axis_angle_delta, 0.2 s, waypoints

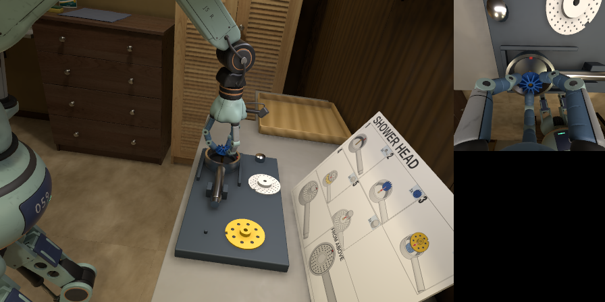R 495 143 85, 1 1 -100, -63 -78 -1, 36, tips 0 -23 146, 24 13 146, -24 14 146. Base. Camera 379 -595 521, 14 84 -52, 99 -10 12

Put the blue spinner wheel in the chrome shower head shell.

position: 0.0 0.0 -0.5; gripper: 2.1; thumb: 0.0 0.7 -0.2; index: -1.2 -0.5 -0.4; middle: 1.3 -0.7 -0.5
